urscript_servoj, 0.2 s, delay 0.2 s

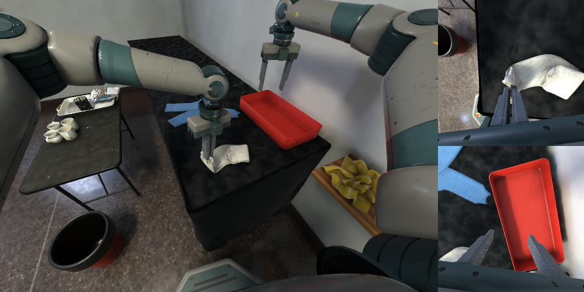R joints 113 40 -111 62 -73 93 -149, 727 -411 203, 0 0 -100, -19 -98 0, 80. L joints 109 2 -106 98 109 -78 111, 506 -77 91, -4 10 -99, 36 -93 -11, 6. Torso joints 547. Base. Head -14 46. Camera 134 -22 523, 67 -17 -72, -25 -97 0
servoj([1.9689, 0.6993, -1.9307, 1.0867, -1.2666, 1.6247, -2.6079]) # right
rq_move(95) # right
servoj([1.8958, 0.0371, -1.8556, 1.7037, 1.9037, -1.3696, 1.9408]) # left
rq_move(244) # left
set_torso([0.547])
set_base([0.000, 0.000, 0.0000])
set_head([-0.2509, 0.7976])

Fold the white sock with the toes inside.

servoj([1.9679, 0.6995, -1.9308, 1.0879, -1.2667, 1.6233, -2.6070]) # right
servoj([1.8911, -0.1528, -1.8490, 1.4189, 1.9732, -1.5138, 1.7440]) # left
rq_move(241) # left
set_torso([0.548])
set_base([0.000, 0.000, -0.0001])
